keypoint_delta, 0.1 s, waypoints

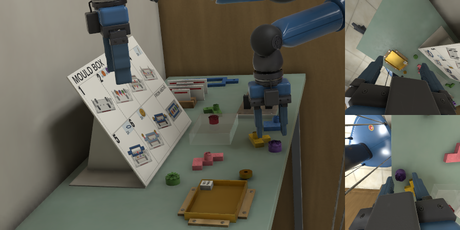R 190 509 1310, 0 100 0, -100 0 2, 48. L -128 258 1046, 0 100 0, -25 0 97, 94. Base. Camera 565, -3 32 95, 99 10 0

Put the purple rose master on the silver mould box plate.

R502506500495500500505500500 L500500500 B500500500
